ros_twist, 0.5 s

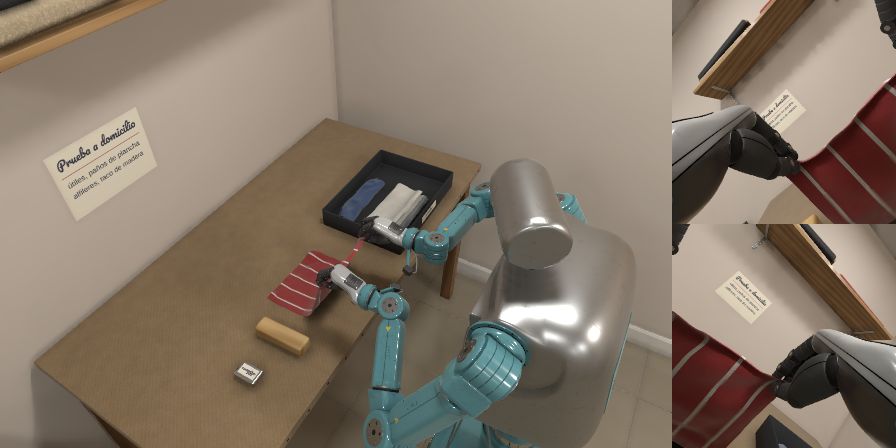R 555 -104 988, 76 0 -64, 64 0 76, 0, tips 15 41 123, 22 53 125, 5 52 124. L 554 102 988, 77 0 -64, -64 0 -77, 0, tips 16 -37 126, 22 -50 125, 4 -49 126. Base. Camera -3 790 2006, 44 -59 -68, -83 -55 -6

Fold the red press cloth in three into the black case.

right_twist: {linear: {x: 0.037, y: 0.000, z: 0.115}, angular: {x: 0.00, y: 0.00, z: 0.00}}
right_gripper: {position: 0.000}
right_thumb: {thumb_x: 0.000, thumb_y: 0.000, thumb_z: 0.000}
right_index: {index_x: 0.000, index_y: 0.000, index_z: 0.000}
right_middle: {middle_x: 0.000, middle_y: 0.000, middle_z: 0.000}
left_twist: {linear: {x: 0.037, y: 0.000, z: 0.115}, angular: {x: 0.00, y: 0.00, z: 0.00}}
left_gripper: {position: 0.000}
left_thumb: {thumb_x: 0.000, thumb_y: 0.000, thumb_z: 0.000}
left_index: {index_x: 0.000, index_y: 0.000, index_z: 0.000}
left_middle: {middle_x: 0.000, middle_y: 0.000, middle_z: 0.000}
cmd_vel: {linear: {x: 0.000, y: 0.000}, angular: {z: 0.000}}
